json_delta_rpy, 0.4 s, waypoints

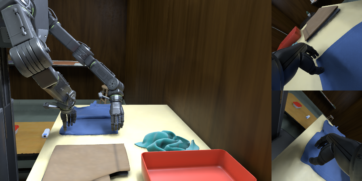R 237 -122 30, 0 2 -100, 0 100 2, 40, tips 13 13 105, 18 66 105, 3 66 105, -11 67 102, -23 68 92. L 459 -130 29, -1 0 -100, 0 100 0, 40, tips 12 -13 105, 18 -65 105, 4 -65 105, -10 -66 102, -23 -68 92. Base. Camera 382 -1175 454, 16 96 -23, 99 -16 4

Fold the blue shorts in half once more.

{"right": {"position": {"x": 0.0, "y": 0.0, "z": -18.0}, "rotation": {"roll": -0.3, "pitch": -0.1, "yaw": 0.0}, "grip": 0.51, "thumb": {"thumb_x": 0.1, "thumb_y": -0.6, "thumb_z": 0.0}, "index": {"index_x": 0.1, "index_y": 0.2, "index_z": 0.0}, "middle": {"middle_x": 0.0, "middle_y": 0.6, "middle_z": 0.0}, "ring": {"ring_x": 0.0, "ring_y": -0.2, "ring_z": 0.0}, "little": {"little_x": 0.0, "little_y": -0.6, "little_z": 0.0}}, "left": {"position": {"x": 0.0, "y": 0.0, "z": -18.0}, "rotation": {"roll": 0.0, "pitch": -0.3, "yaw": 0.1}, "thumb": {"thumb_x": 0.1, "thumb_y": 0.2, "thumb_z": 0.0}, "index": {"index_x": 0.0, "index_y": -0.2, "index_z": 0.0}, "middle": {"middle_x": 0.0, "middle_y": 0.5, "middle_z": 0.0}, "ring": {"ring_x": 0.0, "ring_y": -0.4, "ring_z": 0.0}, "little": {"little_x": 0.0, "little_y": 0.6, "little_z": 0.0}}, "base": {"forward": 0.7, "left": 0.4, "turn_left": -0.1}}
